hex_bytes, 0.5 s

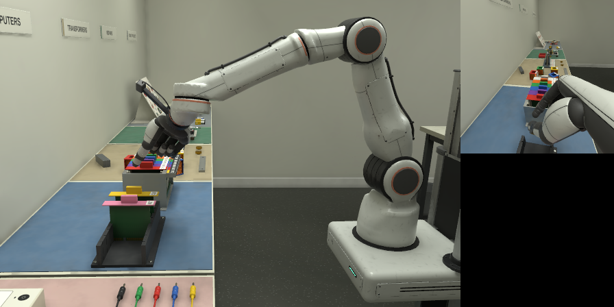R -246 305 1074, -60 80 8, 8 -4 100, 0, tips 22 51 176, 23 83 178, 9 62 103, -14 57 93, -30 56 81. Camera 492, 0 26 97, 100 -2 0

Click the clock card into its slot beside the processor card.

6D04BD91284D7E4846FFF8008008008008008008027FE80D8008008007FE7FF82E
